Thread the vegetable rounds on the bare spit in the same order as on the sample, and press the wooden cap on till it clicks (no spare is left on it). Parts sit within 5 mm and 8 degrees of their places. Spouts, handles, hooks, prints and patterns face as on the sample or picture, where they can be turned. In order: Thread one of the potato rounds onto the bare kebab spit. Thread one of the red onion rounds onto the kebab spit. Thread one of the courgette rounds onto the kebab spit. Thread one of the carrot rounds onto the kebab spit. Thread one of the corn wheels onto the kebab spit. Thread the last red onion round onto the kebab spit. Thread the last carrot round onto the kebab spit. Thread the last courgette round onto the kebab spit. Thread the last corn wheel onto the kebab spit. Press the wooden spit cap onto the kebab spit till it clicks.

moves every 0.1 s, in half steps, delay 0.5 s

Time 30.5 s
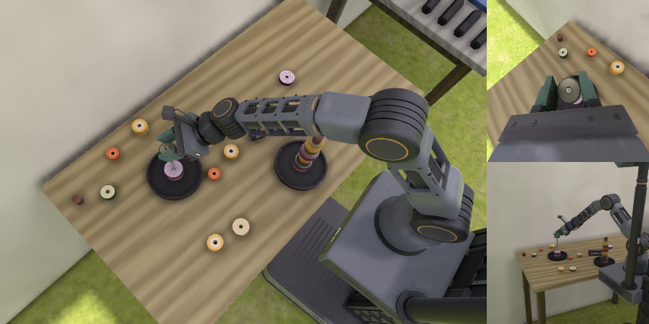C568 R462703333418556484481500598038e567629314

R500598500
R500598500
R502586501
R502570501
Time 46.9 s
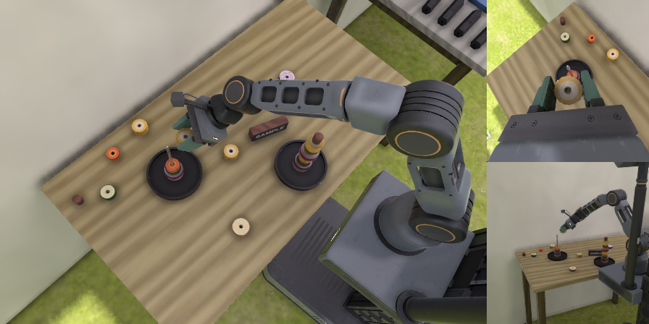C568 R473694336429568481473500596044e577621314

R461500490
R452504486
R455506488
R469508491
R481512494
R493518497
R498522499
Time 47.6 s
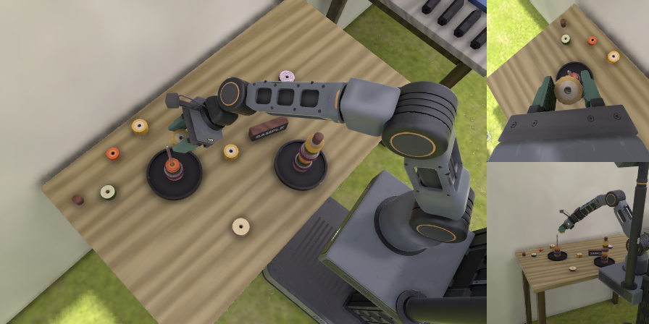C568 R468694335430568481473500596044e572624314

R500526500
R500530500
R500546500
R500570500
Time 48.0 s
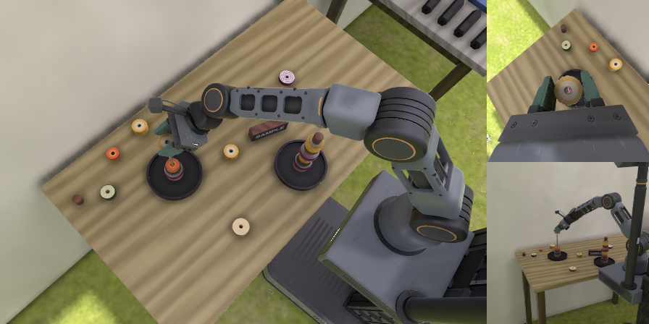C568 R462696333429568481473500596044e569627314

R502610501
R501636498
R501630498
R501614498499500491500
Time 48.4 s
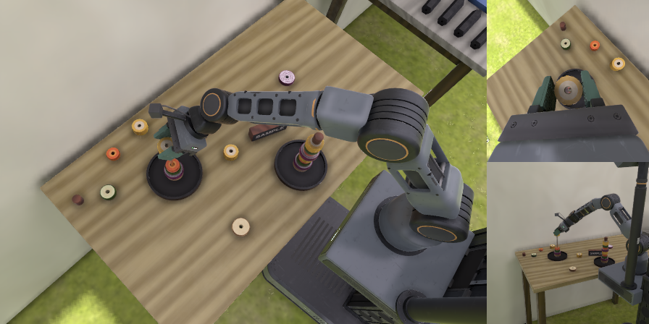C568 R462700333429567481473499596044e567629314

R501592498
R501574498
R501556498
hold
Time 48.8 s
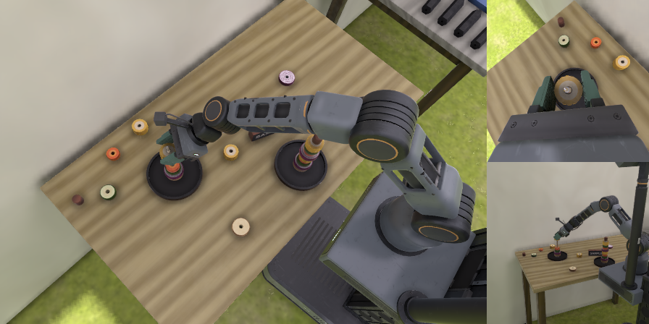C568 R462714333427566481473499596044e562635317

hold
hold
R501552498
R503562499
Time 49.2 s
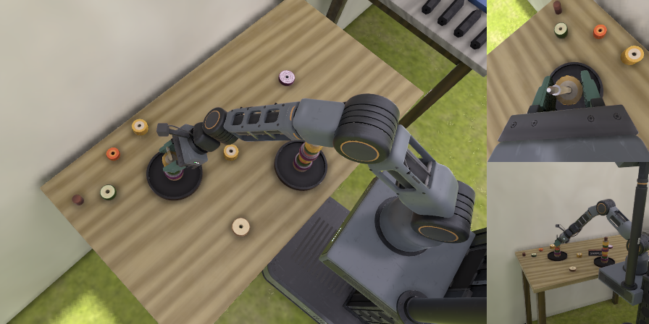C568 R462723333428566480473499596044e559639318

R503560499
hold
hold
R501524498
R501506498500500494511
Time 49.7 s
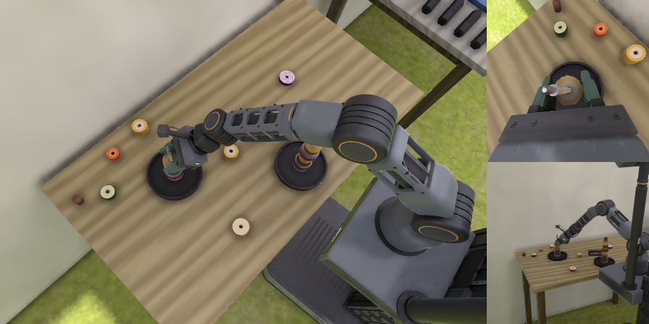C568 R462724333428566481473499596044e559640318

R501502498
R501500498
hold
hold
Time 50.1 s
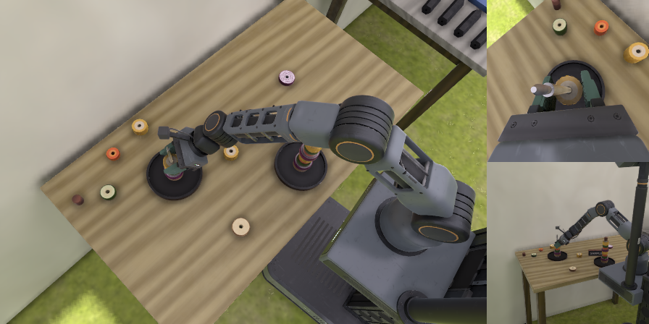C568 R462726333428566480473499596044e558640318

hold
hold
hold
R516486504500500500515
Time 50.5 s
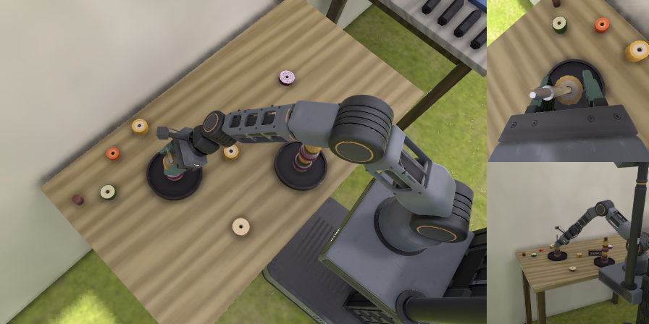C568 R462726333429568481473500596055e559640318

R534470512
R558454526498502499500
R575454540498504499500
R581468560501506498500
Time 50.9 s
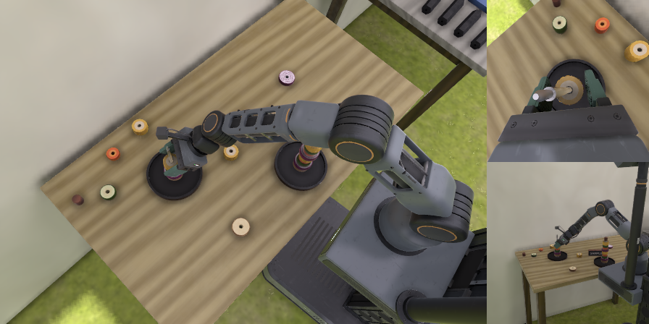C568 R462726333430568481473500596055e559640318

R581490575501508498500
R580506583499510497500
R579512587499512497500
R577514586499514497500
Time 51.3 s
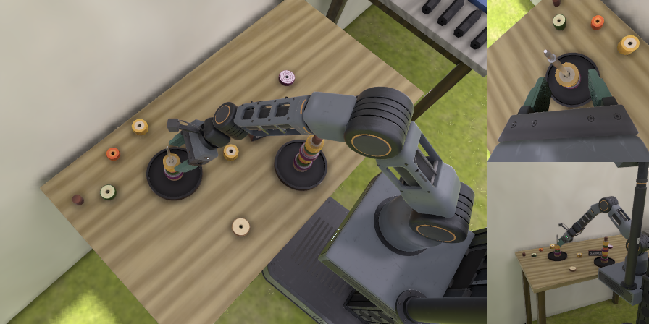C568 R473718338429568481475500597070e567631318

R575518585499514497500
R575520585501514498500
R575522585501514498500
R575520585501516498500
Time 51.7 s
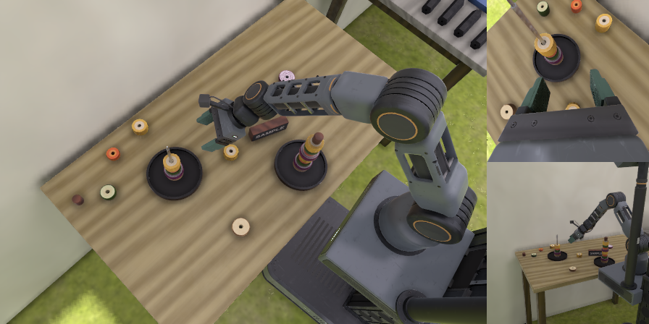C568 R490717355429569486482501598070e576626325

R576520583501518498500
R578522582500518500500
R578524582500518500500
R578522584500518500500
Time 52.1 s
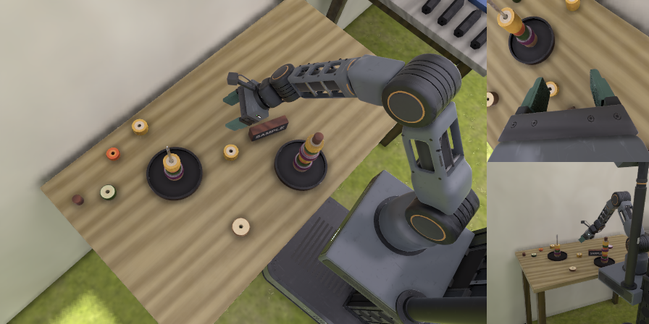C568 R506721373429570493492501600070e582627332

R578522582500518500500
R579524580502520501500
R579522580501520503500
R578522578501520503500
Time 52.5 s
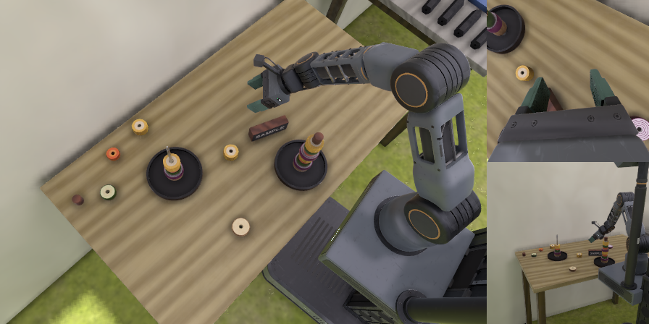C568 R520725388429570501503501600070e587628338

R572520571502518501500
R554516553502514501500
R536508534502510501500
R516504518
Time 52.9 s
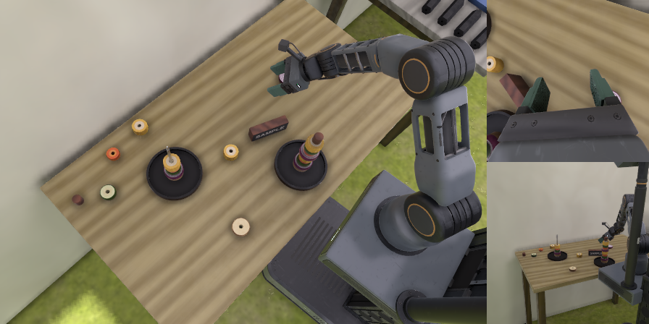C568 R539730408429569513518501598070e596633349

hold
hold
hold
hold
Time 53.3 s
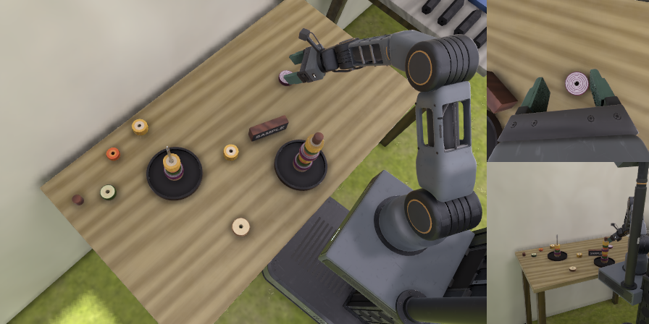C568 R552734420430568520528500596070e602638354

R492524503
R485546505
R482556506
R485546505
R490534504
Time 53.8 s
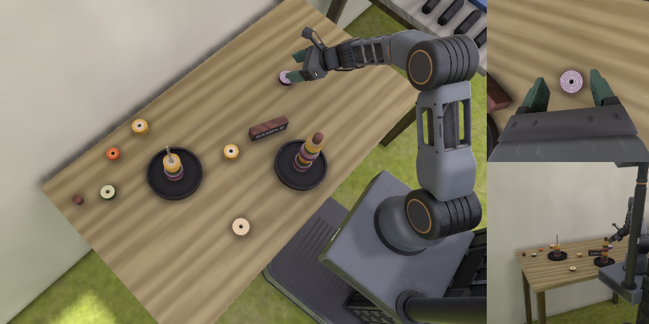C568 R552734420430569521529500596070e602638354

R492520503
R497508501
hold
R500500500
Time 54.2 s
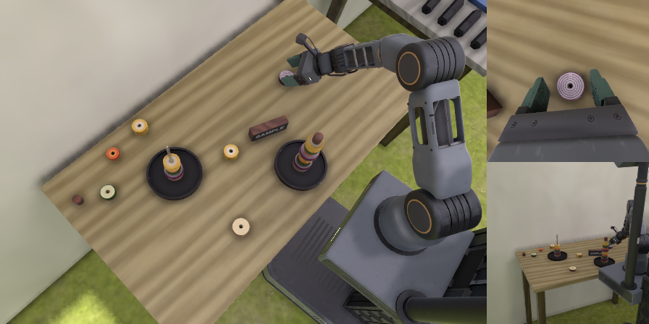C568 R549744421430569521529500596070e599645359

R500500500500500500477
hold
R500502500
hold
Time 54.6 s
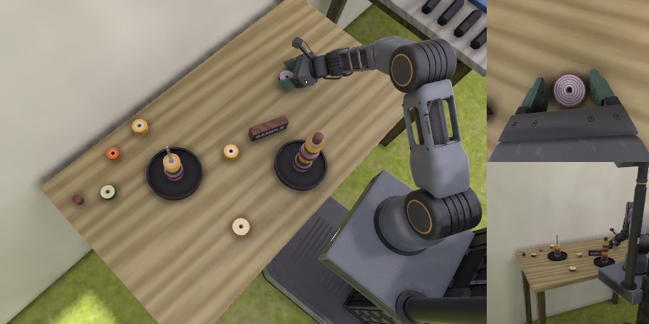C568 R548746422430568521529500596070e599647360

hold
hold
hold
hold
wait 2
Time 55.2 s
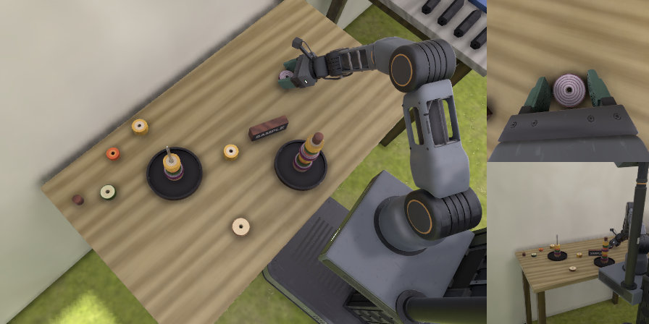C568 R548747422430568521529500596054e599648360

R500478500
R497456497
R479434478500496500500
R459424459498490499500
R442428441499484497500
